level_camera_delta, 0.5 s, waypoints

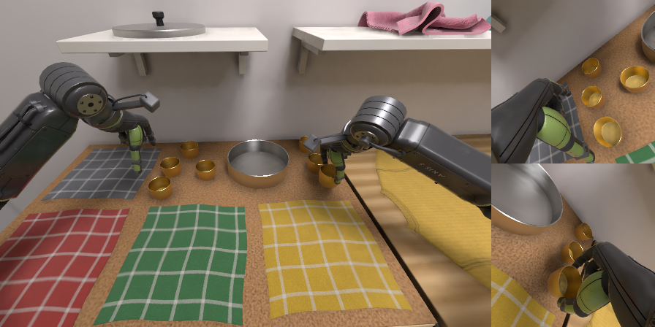R 226 346 413, 20 98 3, -13 0 99, 35, tips 15 12 124, 15 79 126, 6 44 63, -10 41 57, -22 41 51. L -254 302 424, 0 100 0, 5 0 -100, 72, tips 15 12 123, 16 -105 124, 6 -43 74, -10 -40 67, -21 -39 60. Base. Head -3 38. Camera 1222, 0 62 79, 100 0 0

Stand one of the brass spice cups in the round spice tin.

R445472529500500500485t501515499i501484498m500500500r500501499l500501500 L500500500500500500500t500500500i500500500m500500500r500500500l500501500 B500500500
